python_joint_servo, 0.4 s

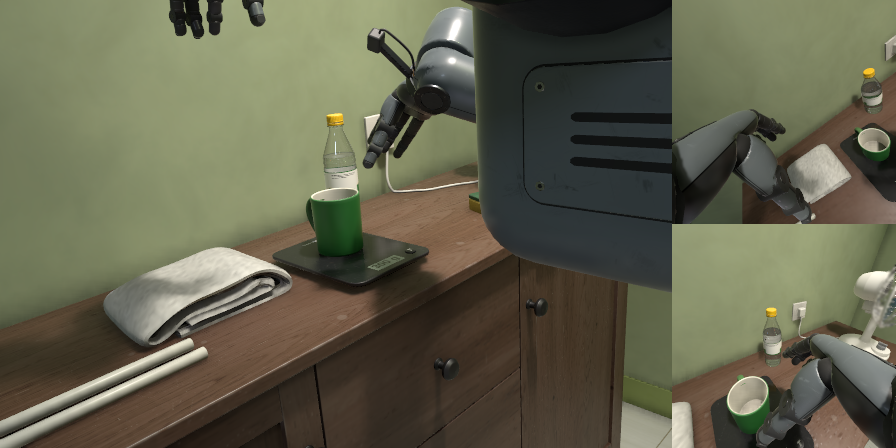R joints 9 35 -17 122 1 -80 95, 597 -270 181, 48 31 -82, 60 -80 5, 96, tips 17 -13 122, 29 106 123, 6 107 125, -18 107 121. L joints 100 38 -64 76 -110 87 -122, 605 -51 384, 0 0 -100, -100 0 0, 96, tips 17 13 122, 29 -106 123, 6 -107 125, -18 -107 121. Torso joints 663. Camera -27 343 342, 73 -61 -30, -66 -74 -11
right.servo_j([0.155, 0.619, -0.290, 2.126, 0.019, -1.396, 1.666])
right.gripper.move(0.096)
right.move_thumb(0.017, -0.013, 0.122)
right.move_index(0.029, 0.106, 0.123)
right.move_middle(0.006, 0.107, 0.125)
right.move_ring(-0.018, 0.107, 0.121)
left.servo_j([1.741, 0.662, -1.111, 1.333, -1.928, 1.522, -2.123])
left.gripper.move(0.096)
left.move_thumb(0.017, 0.013, 0.122)
left.move_index(0.029, -0.106, 0.123)
left.move_middle(0.006, -0.107, 0.125)
left.move_ring(-0.018, -0.107, 0.121)
torso.move(0.663)

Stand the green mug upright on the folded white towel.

right.servo_j([0.182, 0.511, -0.356, 2.018, -0.138, -1.364, 1.835])
right.move_index(0.029, 0.106, 0.124)
